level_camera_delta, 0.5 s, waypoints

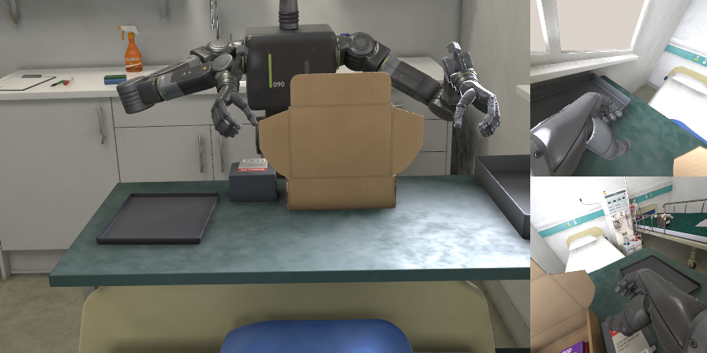R -70 432 1726, 58 62 -53, -68 0 -74, 47, tips 15 16 124, 21 78 126, 4 78 126, -12 78 122, -28 80 109. L 486 432 1637, -47 62 -63, -80 0 60, 45, tips 15 -17 124, 21 -77 125, 4 -77 125, -12 -78 122, -27 -79 109. Base. Camera 628, -1 32 95, 100 4 0

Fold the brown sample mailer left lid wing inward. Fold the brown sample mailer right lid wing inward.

R500501499500500500501t500500500i500500500m500500500r500500500l500500500 L500500499500500500501t500500500i500500500m500500500r500500500l500500500 B499540418
